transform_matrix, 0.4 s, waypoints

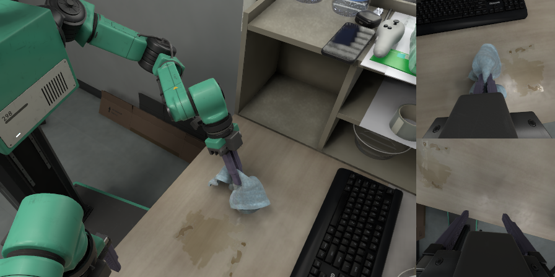R 448 -276 183, 0 0 -100, 0 -100 0, 80. L 578 90 85, 44 -17 -88, -29 -96 5, 6. Camera 669 -357 739, -24 62 -75, 93 37 0
right matrix: 1.000 -0.002 -0.001 0.448 -0.002 -1.000 0.000 -0.276 -0.001 0.000 -1.000 0.183; gripper: 0.080
left matrix: 0.851 -0.289 0.438 0.578 -0.235 -0.956 -0.174 0.090 0.470 0.045 -0.882 0.085; gripper: 0.006

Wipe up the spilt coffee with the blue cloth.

right matrix: 1.000 -0.002 0.000 0.449 -0.002 -1.000 0.000 -0.277 0.000 0.000 -1.000 0.183
left matrix: 0.790 -0.400 0.465 0.612 -0.307 -0.914 -0.264 0.026 0.531 0.066 -0.845 0.040
